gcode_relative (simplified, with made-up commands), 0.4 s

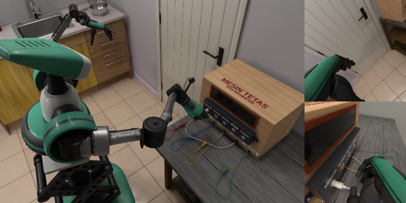R 694 -116 126, 52 10 -85, 18 -98 0, 13, tips 17 27 107, 17 67 108, 6 43 74, -10 40 66, -22 40 58. L 346 466 382, 0 0 -100, -100 0 0, 96, tips 15 12 123, 21 -106 124, 4 -106 125, -13 -107 122, -28 -104 102. Base. Camera 128 -778 1043, 28 66 -69, 90 -43 -5

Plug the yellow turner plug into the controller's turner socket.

T1 G91 G1 X-51.5 Y-71.7 Z7.6 A0.3 B0.0 C1.9 S13.6
